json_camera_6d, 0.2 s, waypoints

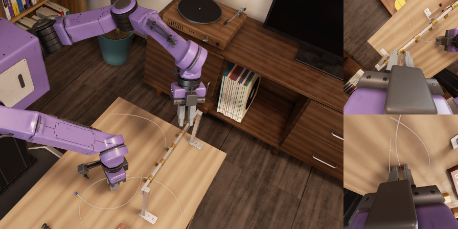R -192 225 1111, -12 62 77, 49 71 -50, 17. L 43 19 1050, -5 85 52, -98 6 -20, 20. Base. Camera 1040, 12 -62 -78
{"right": {"position": [-0.192, 0.225, 1.111], "rotation": [0.866, -0.316, 0.388, 0.486, 0.715, -0.502], "gripper": 0.017}, "left": {"position": [0.043, 0.019, 1.050], "rotation": [0.205, 0.522, -0.828, -0.978, 0.065, -0.200], "gripper": 0.020}, "base": [0.000, 0.000, 0.000]}

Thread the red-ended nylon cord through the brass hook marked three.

{"right": {"position": [-0.192, 0.228, 1.115], "rotation": [0.867, -0.316, 0.386, 0.485, 0.715, -0.504], "gripper": 0.017}, "left": {"position": [0.043, 0.019, 1.050], "rotation": [0.205, 0.522, -0.828, -0.978, 0.065, -0.201], "gripper": 0.020}, "base": [0.000, 0.000, 0.000]}
